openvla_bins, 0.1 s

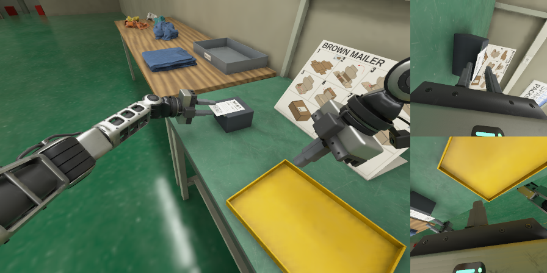R 204 51 390, -40 62 67, -1 73 -68, 0. L 20 -105 669, 89 -5 45, 24 -79 -57, 30. Base. Head 11 41. Camera 448, 0 -75 -66

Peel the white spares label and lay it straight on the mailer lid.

128 128 128 128 128 128 0 128 128 128 128 128 128 69 128 128 128 128 128
